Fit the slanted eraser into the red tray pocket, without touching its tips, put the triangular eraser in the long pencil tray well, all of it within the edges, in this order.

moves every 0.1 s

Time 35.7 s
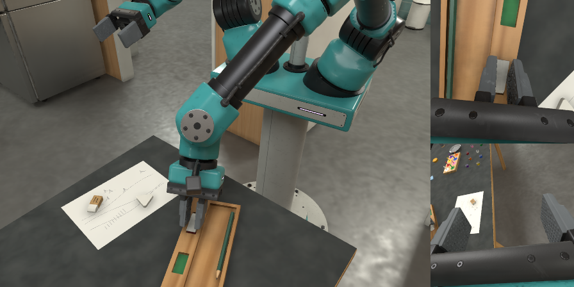C538 R440578450441532425424512564094 L490630355488587451403500523017

L500504501
hold
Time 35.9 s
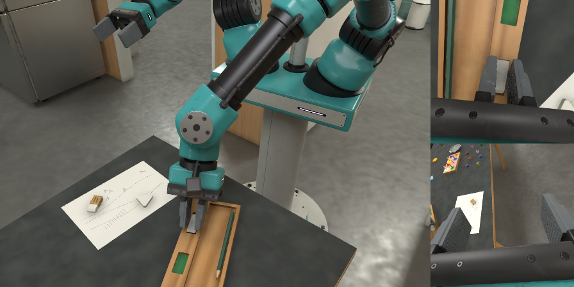C538 R440578450441532425424512564094 L490631356488587451403500523017

hold
hold
L500500500500499500509
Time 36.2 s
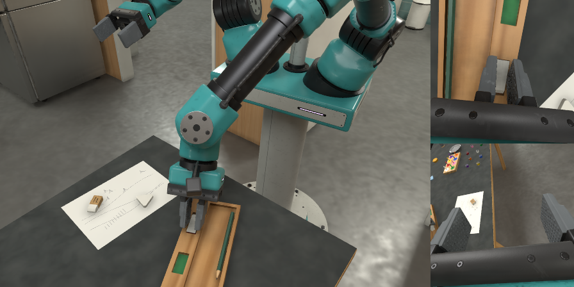C538 R440578450441532425424512564094 L490631356488587451403500523017

hold
hold
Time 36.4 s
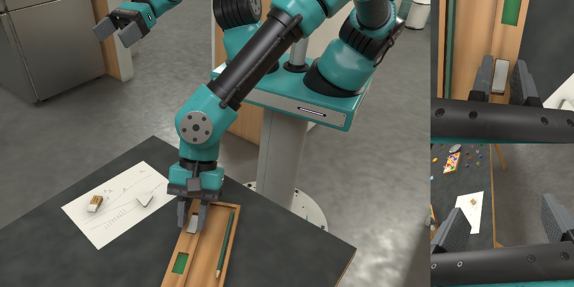C538 R440578450441532425424512564094 L490631356489587451402500522026

hold
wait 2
L499490500499501500500
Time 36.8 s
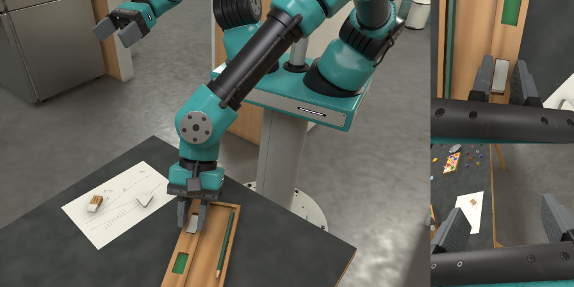C538 R440578450441532425424512564094 L490631356489587451402500522026

L496482502497502501522
L485481510494503502500
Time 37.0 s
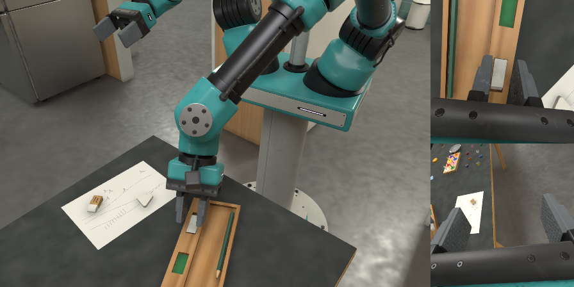C538 R440578450441532425424512564094 L489627356487585450403499523032

L473486517490505502500
L465492523489505502500
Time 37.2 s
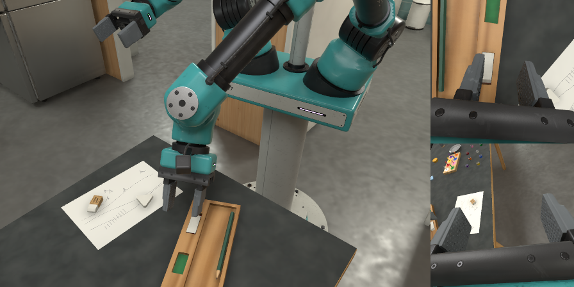C538 R440578450441532426424512564094 L484624360484582444404499527048

L461497526490504503500
L460502527491504503500
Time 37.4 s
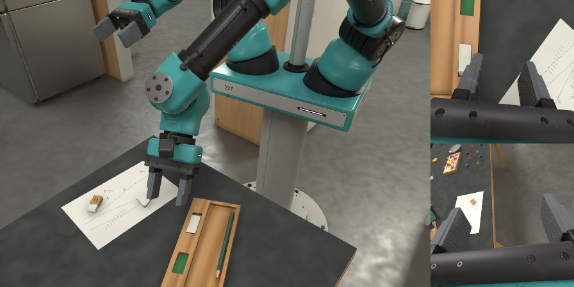C538 R440578450441532426424512564094 L475623366480577439405499530048

L463507524491504502500
L470510520492504502500
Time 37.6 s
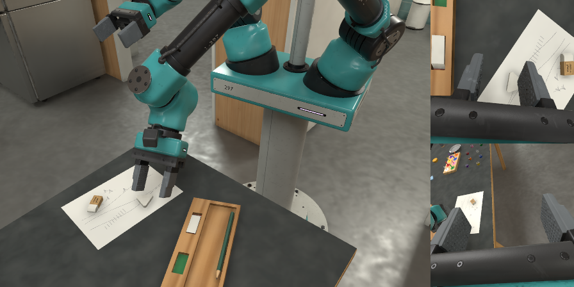C538 R440578450441532426424511564094 L467625371477572435406500533048

L479511515493504502500
L490506507496502502500
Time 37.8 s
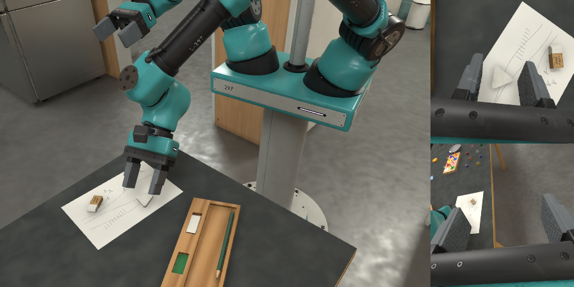C538 R440578450441532426424511564094 L463626374475569433406500535048

L496503503498501501500
hold
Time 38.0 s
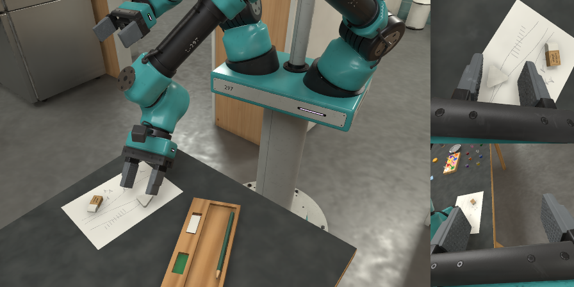C538 R440578450441532425424512564094 L462627375473568431407500536048

hold
L501505499500500500497
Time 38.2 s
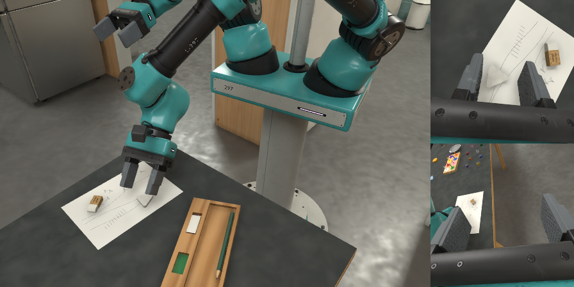C538 R440578450441532425424512564094 L461627375473567431407500536048

L500510498
L499513498
